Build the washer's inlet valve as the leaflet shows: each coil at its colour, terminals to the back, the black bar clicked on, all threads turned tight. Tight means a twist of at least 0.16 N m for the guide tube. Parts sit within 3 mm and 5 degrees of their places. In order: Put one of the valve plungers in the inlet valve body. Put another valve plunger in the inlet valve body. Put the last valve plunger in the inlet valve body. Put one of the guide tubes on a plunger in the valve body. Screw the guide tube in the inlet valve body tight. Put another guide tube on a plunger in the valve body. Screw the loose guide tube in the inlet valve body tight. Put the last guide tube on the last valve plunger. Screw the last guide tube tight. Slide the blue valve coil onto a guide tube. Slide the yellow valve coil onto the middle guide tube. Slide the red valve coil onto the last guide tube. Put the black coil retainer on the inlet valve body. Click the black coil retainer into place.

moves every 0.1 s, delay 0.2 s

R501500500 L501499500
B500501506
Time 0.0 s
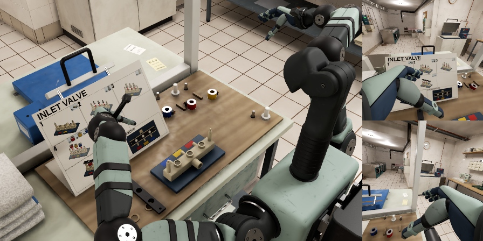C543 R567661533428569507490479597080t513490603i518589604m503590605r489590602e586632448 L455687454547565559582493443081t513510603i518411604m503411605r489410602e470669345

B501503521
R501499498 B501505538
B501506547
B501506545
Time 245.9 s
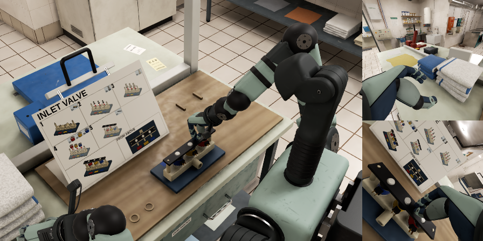C543 R512734479500600500427500568000t513532605i520542605m505542605r491534555e579638475 L418698372467571563589500546044t513489604i519433605m505432605r492467556e486687304

R502509501t501507498i499497499m499497499
R501511501t501510497i499496499m499496498r500500498
R501512502t502511496i499495498m500495497r500500498
R501512502r500500498
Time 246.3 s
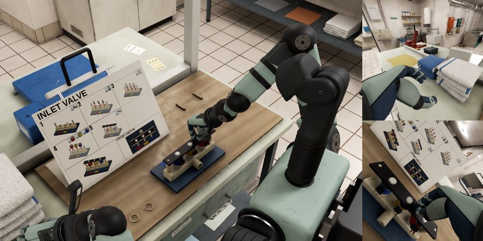C543 R512735479499600500427499568000t512535604i520541605m505541605r491534554e577638475 L419697372467571563589500546044t513489604i519433605m505432605r492467556e486687304

Rr500500498
R501512503m499496498r500500498
Rr500500498
R501510503r500501498
R501500503r500501498
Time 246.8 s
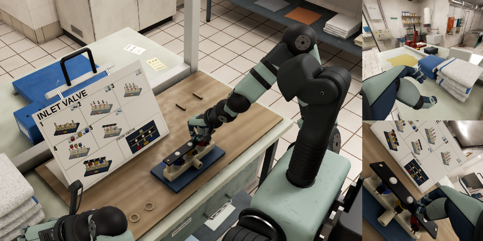C543 R513735479499600500427499568000t512535603i520540605m505541604r491534550e577639475 L419697371467571563589500546044t513489604i519433605m505432605r492467556e486686304

R502487505t502510497i498497499
R508474511498503503500t501500500i500505501m501505501r500500501e531497509
R517466517495506507500t500481502i502520502m501522502r500499504e547504525
R527465529492509511500t500469501i502533501m500531501r501498506e562513533
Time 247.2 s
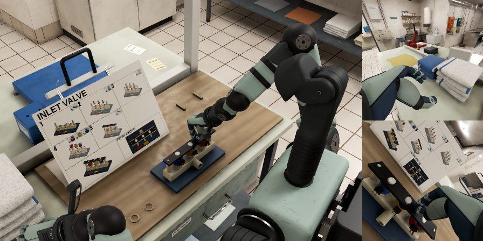C543 R512733480500600500427500568000t513536603i520541605m505541604r491535548e579638475 L418698372468571563589500546044t513489604i519433605m505432605r492467556e486686304

R533469540490511513500t500471500i501528499m500524500r500500505e572523533
R533475541490511513500t500482499i498517498m500516499r500500503e569540537
R529479538490511513500e558557541
R524485532491510511500r500500501e541558534
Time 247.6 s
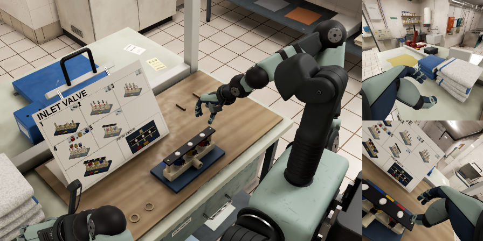C543 R523718494482598488438498578050t513508605i522572606m505570606r492534554e613649492 L419697372467571563589500546044t513489604i519433605m505432605r492467556e486687304

R520489525493508508500e527548522
R514493515496505505500e515530511
R508496508498503503500e508516505
R504497504e502508503
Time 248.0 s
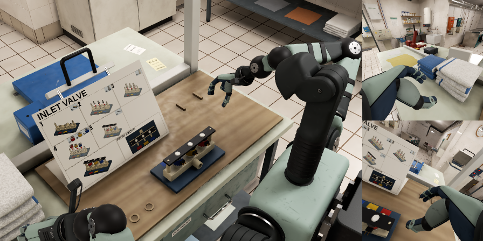C543 R532712506465592479448500586060t513503604i520576605m506575605r491534555e627669503 L418697372468571563589500546044t513489604i519433605m505432605r492467556e486687304

Re500505503
R502499500
hold
R501499500
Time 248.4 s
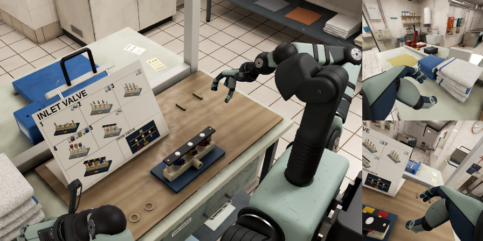C543 R533711508464591479450500586060t513503604i520576605m506575605r491534555e628672504 L418697372467571563589500546044t513489604i519433605m505432605r492467556e486687304

hold
hold
hold
hold
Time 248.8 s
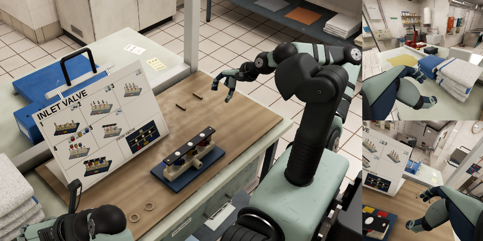C543 R533711508464591479450500587060t513503604i520576605m506575605r491534555e628672504 L418697372467571563589500546044t513489604i519433605m505432605r492467556e486687304

hold
hold
hold
hold
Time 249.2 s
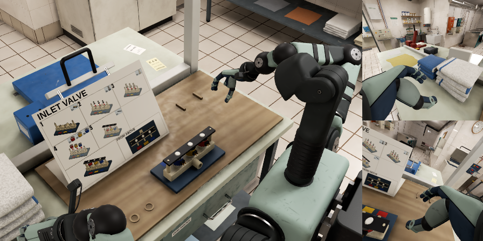C543 R533711508464591479450500587060t513503604i520576605m506575605r491534555e628672504 L418697372467571563589500546044t513489604i519433605m505432605r492467556e486687304

done
